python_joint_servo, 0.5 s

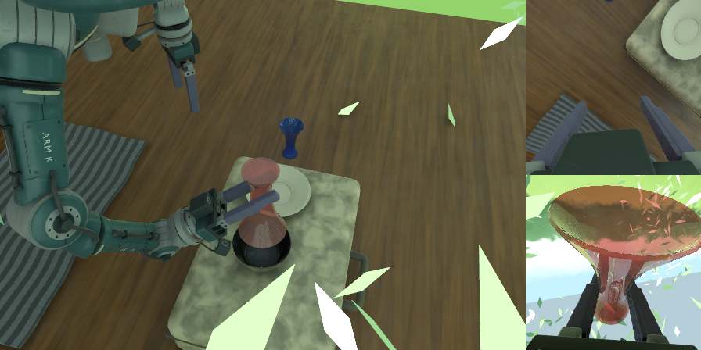R joints -28 27 -14 74 49 83 -26, 252 -371 378, 80 -31 51, 42 90 -12, 34. L joints 65 3 -86 101 66 -97 96, 238 -37 334, 0 0 -100, 0 -100 0, 80. Torso joints 24. Camera 46 -718 911, 31 55 -78, 87 -49 0
right.servo_j([-0.489, 0.478, -0.239, 1.284, 0.855, 1.456, -0.448])
right.gripper.move(0.034)
left.servo_j([1.142, 0.049, -1.507, 1.770, 1.157, -1.691, 1.683])
left.gripper.move(0.080)
torso.move(0.024)

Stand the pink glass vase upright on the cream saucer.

right.servo_j([-0.569, 0.618, -0.189, 1.347, 0.646, 1.234, -0.910])
right.gripper.move(0.028)
left.servo_j([1.142, 0.048, -1.507, 1.768, 1.157, -1.690, 1.682])
